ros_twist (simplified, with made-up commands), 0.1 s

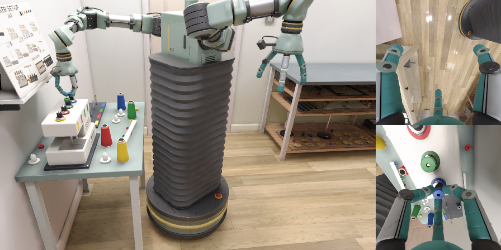R 575 -193 256, 0 0 -100, 16 -99 0, 19, tips 0 -17 146, 15 9 146, -16 9 146. L 164 587 440, 0 0 -100, 0 -100 0, 142, tips 0 82 147, 71 -41 147, -71 -41 147. Base. Camera 956 997 698, -61 -65 -46, -74 67 3

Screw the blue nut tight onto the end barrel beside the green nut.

right_twist: {linear: {x: 0.000, y: 0.000, z: 0.000}, angular: {x: -0.02, y: 0.03, z: 1.86}}
right_gripper: {position: 0.020}
right_thumb: {thumb_x: 0.000, thumb_y: -0.023, thumb_z: 0.006}
right_index: {index_x: 0.032, index_y: 0.011, index_z: 0.006}
right_middle: {middle_x: -0.027, middle_y: 0.015, middle_z: 0.006}
left_twist: {linear: {x: 0.000, y: 0.000, z: 0.000}, angular: {x: 0.00, y: 0.00, z: 0.00}}
left_gripper: {position: 0.142}
left_thumb: {thumb_x: 0.000, thumb_y: 0.000, thumb_z: 0.000}
left_index: {index_x: 0.000, index_y: 0.000, index_z: 0.000}
left_middle: {middle_x: 0.000, middle_y: 0.000, middle_z: 0.000}
cmd_vel: {linear: {x: 0.000, y: 0.000}, angular: {z: 0.00}}
